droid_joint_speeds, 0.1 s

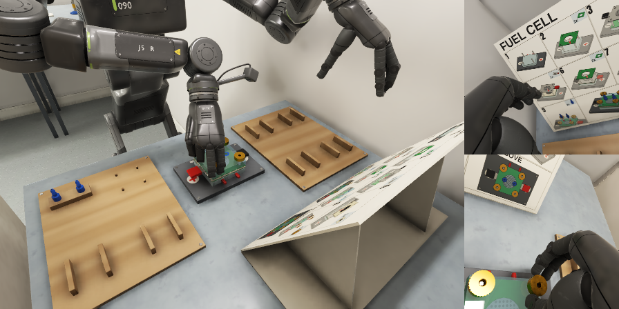R joints 80 14 -99 89 44 -89 108, 517 -32 59, 0 0 -100, 89 -45 0, 24, tips 16 28 124, 24 65 125, 7 67 125, -10 43 56, -22 42 51. L joints 66 23 -37 82 25 -100 44, 618 225 235, 0 -1 -100, -94 -33 0, 96, tips 15 12 123, 21 -106 124, 4 -106 125, -13 -107 122, -28 -105 102. Torso joints 356. Base. Camera 889 -249 446, -63 45 -64, 56 83 3

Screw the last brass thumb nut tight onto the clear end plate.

[0.20, 0.58, -0.26, 0.33, 0.06, 1.61, -1.73, 0.74, 0.000, 0.000, 0.000, 0.000, 0.000, 0.000, 0.000, 0.000, 0.000, 0.000, 0.000, 0.000, -0.002, -0.005, 0.010, 0.00, 0.00, 0.00, 0.00, 0.00, 0.00, 0.00, 0.00, 0.000, 0.000, 0.000, 0.000, 0.000, 0.000, 0.000, 0.000, 0.000, 0.000, 0.000, 0.000, 0.000, 0.000, 0.000, 0.000, 0.000, 0.000, 0.00]
